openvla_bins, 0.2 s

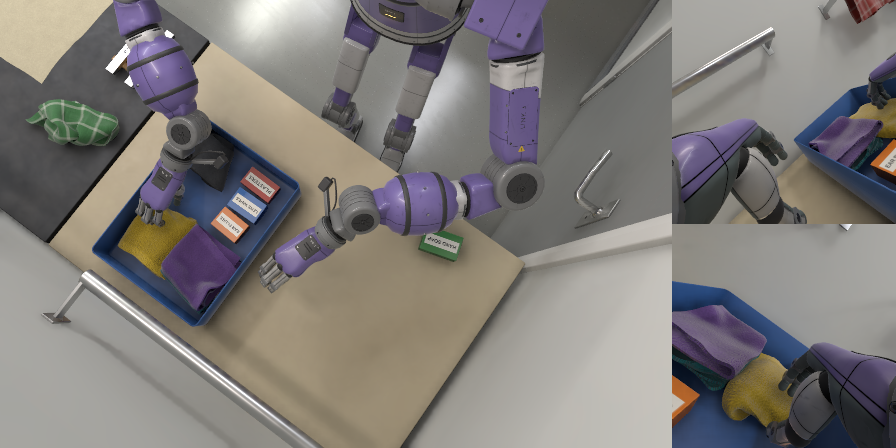R -368 -29 1267, -17 37 91, -56 72 -40, 41, tips 15 19 124, 21 75 125, 4 75 125, -12 76 122. L -110 85 1165, -34 38 86, 73 -46 50, 66, tips 15 -6 124, 21 -87 125, 4 -87 125, -13 -87 122. Base. Camera 1302, 0 -15 -99

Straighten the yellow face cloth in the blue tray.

128 130 140 128 128 128 111 128 128 128 128 128 128 128 128 128 128 128 128 128 128 128 128 128 128 177 128 128 128 128 128 128 128 128 128 128 128 128 128 128 128
